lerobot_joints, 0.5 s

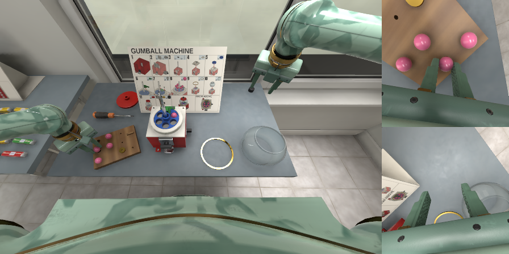R joints 106 51 -95 109 115 -107 -59, 518 -264 228, 18 -11 -98, -50 -87 1, 54. L joints 102 81 -125 115 99 -71 109, 357 407 42, -5 -5 -100, -80 60 1, 23. Torso joints 278. Base. Head 0 60. Camera 158 0 556, 50 0 -86, -1 -100 0
{"right_j1.pos": 106.1, "right_j2.pos": 51.3, "right_j3.pos": -95.0, "right_j4.pos": 108.6, "right_j5.pos": 115.4, "right_j6.pos": -107.0, "right_j7.pos": -58.6, "right_grip.pos": 49, "left_j1.pos": 101.5, "left_j2.pos": 80.7, "left_j3.pos": -125.0, "left_j4.pos": 114.7, "left_j5.pos": 99.1, "left_j6.pos": -71.2, "left_j7.pos": 108.6, "left_grip.pos": 21, "t1.pos": 277.9, "forward.pos": 0.0, "left.pos": 0.0, "turn_left.pos": 0.0, "pan.pos": -0.4, "tilt.pos": 59.7}

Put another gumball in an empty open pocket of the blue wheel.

{"right_j1.pos": 106.0, "right_j2.pos": 51.3, "right_j3.pos": -95.0, "right_j4.pos": 108.6, "right_j5.pos": 115.4, "right_j6.pos": -107.0, "right_j7.pos": -58.6, "right_grip.pos": 49, "left_j1.pos": 108.0, "left_j2.pos": 75.8, "left_j3.pos": -119.1, "left_j4.pos": 121.8, "left_j5.pos": 108.3, "left_j6.pos": -83.6, "left_j7.pos": 127.2, "left_grip.pos": 19, "t1.pos": 278.0, "forward.pos": 0.2, "left.pos": -0.1, "turn_left.pos": 0.0, "pan.pos": -0.4, "tilt.pos": 59.7}
